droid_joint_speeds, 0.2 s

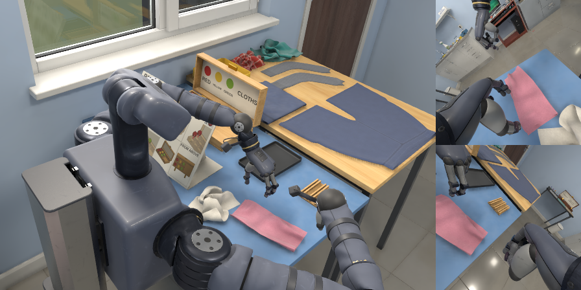R joints 80 58 -85 113 -119 59 -140, 546 -201 139, -1 0 -100, 93 36 0, 0, tips 21 44 80, 17 48 124, 6 44 74, -10 41 66, -23 38 59. L joints 87 37 -98 94 104 -47 -27, 534 57 113, 0 1 -100, -22 98 1, 68, tips 15 -7 124, 23 -88 125, 7 -90 125, -10 -40 66, -21 -39 59. Torso joints 637. Base. Camera -279 -627 1061, 54 59 -60, 77 -63 7

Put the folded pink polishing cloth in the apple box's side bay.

[-0.02, 0.00, -0.01, -0.01, -0.01, -0.02, 0.00, 1.00, 0.000, 0.000, 0.000, 0.000, 0.000, 0.000, 0.000, 0.000, 0.000, 0.000, 0.000, 0.000, 0.000, 0.000, 0.000, -0.02, -0.18, -0.13, -0.06, -0.08, 0.19, 0.20, 0.47, 0.000, -0.012, 0.001, 0.000, 0.007, -0.002, 0.000, 0.038, 0.000, 0.000, 0.000, 0.000, 0.000, 0.000, 0.000, 0.009, 0.000, 0.000, 0.00]
